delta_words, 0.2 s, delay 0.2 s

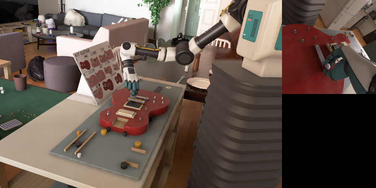R 0 524 1224, 0 100 -1, 36 0 -93, 15, tips 15 32 124, 24 62 126, 7 61 125, -10 40 66, -21 39 59. Base. Camera 604, 3 40 92, 100 -9 0

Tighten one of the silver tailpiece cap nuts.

R right 1 down 1 away 1 cw 15 close 15t501512496i499494498m499495498r500500496l501501496 B500500500
